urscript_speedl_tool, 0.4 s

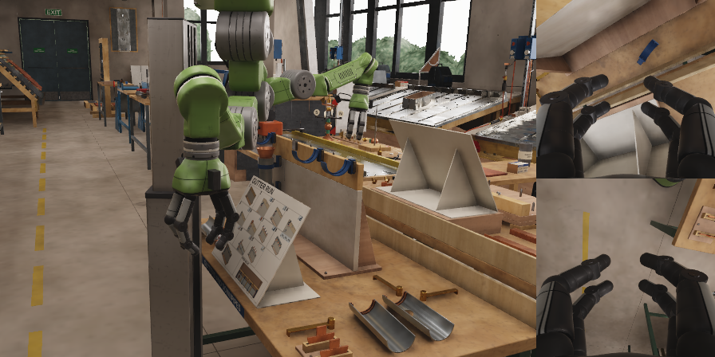R -108 309 850, 0 100 0, 82 0 57, 33, tips 18 -24 146, 18 25 147, -18 24 147, -18 -24 146. L 317 264 1878, -12 99 -10, 10 12 99, 40, tips 18 28 147, 18 -28 147, -18 -27 146, -18 28 147. Base. Camera 647, 0 22 97, 100 -2 0

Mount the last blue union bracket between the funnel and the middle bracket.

speedl(in_tool([0.000, 0.000, 0.000, 0.00, 0.00, 0.00]), a=5) # right
rq_move(188) # right
set_thumb([0.000, 0.000, 0.000]) # right
set_index([0.000, 0.000, 0.000]) # right
set_middle([0.000, 0.000, 0.000]) # right
set_ring([0.000, 0.000, 0.000]) # right
speedl(in_tool([0.012, 0.001, 0.038, 0.08, 0.03, -0.41]), a=5) # left
rq_move(175) # left
set_thumb([0.000, 0.000, 0.000]) # left
set_index([0.000, 0.000, 0.000]) # left
set_middle([0.000, 0.000, 0.000]) # left
set_ring([0.000, 0.000, 0.000]) # left
set_base([0.000, 0.000, 0.000])
